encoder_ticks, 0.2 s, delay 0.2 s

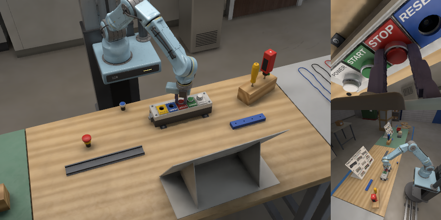R joints -9 42 15 88 -30 61 42, 605 178 83, 1 -1 -100, -50 -86 0, 26. Torso joints 507. Base. Camera 1671 -256 1170, -67 22 -70, 33 95 -2
1949,2527,2220,3045,1710,2738,2531,26,507,0,0,2048

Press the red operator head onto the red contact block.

1953,2525,2225,3044,1715,2741,2525,41,508,0,0,2048
